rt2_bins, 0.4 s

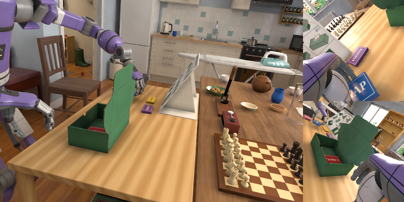R 461 -284 913, 18 20 -96, 64 72 27, 52, tips 15 13 125, 21 80 125, 4 80 125, -13 81 122. L 512 363 833, 1 0 -100, -93 38 -1, 53, tips 16 -11 124, 21 -79 125, 4 -79 125, -13 -77 121. Base. Camera 879 -705 1230, -22 91 -36, 96 27 11

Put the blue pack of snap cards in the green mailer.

0 128 128 128 128 128 128 117 128 128 128 128 128 128 128 128 128 128 128 128 128 114 154 128 128 108 154 128 128 128 128 128 128 128 128 128 128 128 128 128 128 128
